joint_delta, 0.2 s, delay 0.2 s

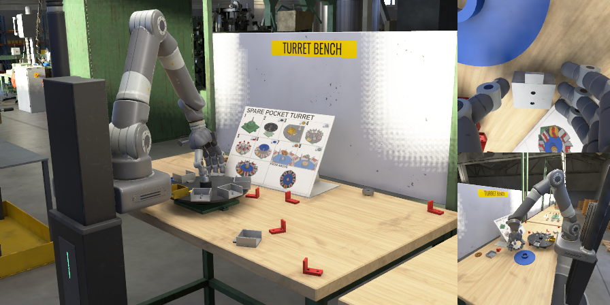R joints -35 25 -7 117 -29 47 4, 502 167 894, 10 -22 -97, 90 44 0, 67, tips 0 -46 176, 30 44 178, 0 44 178, -30 44 178. Torso joints 727. Base. Camera -743 -1428 1450, 63 74 -23, 76 -65 -3

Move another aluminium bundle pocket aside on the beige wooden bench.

R504501502504505490501496t500504500i500496500m500496500r500496500 B500500500
